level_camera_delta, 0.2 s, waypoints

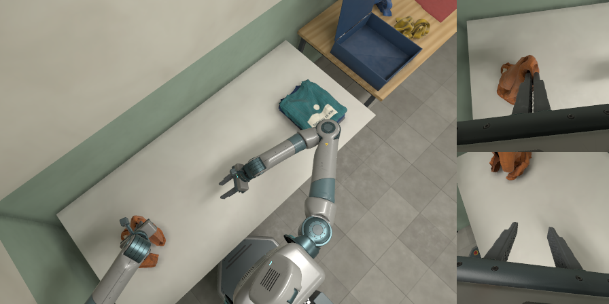R -36 1391 312, -59 78 -23, -12 20 97, 62. L -365 1194 122, -26 89 37, 75 -5 66, 4. Base. Camera 2425, -1 94 35, 100 1 0

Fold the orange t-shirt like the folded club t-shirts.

R500503500501494512500 L498446521514501507497 B500500500
